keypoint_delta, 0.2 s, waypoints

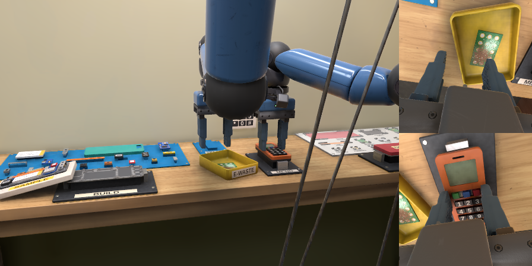R 186 289 958, 0 100 1, 98 0 21, 41. L 36 264 902, 0 100 0, 98 0 21, 51. Base. Camera 340, 0 26 97, 100 1 0

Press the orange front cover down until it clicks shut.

R500502500500501499500501499 L500501501 B500500500
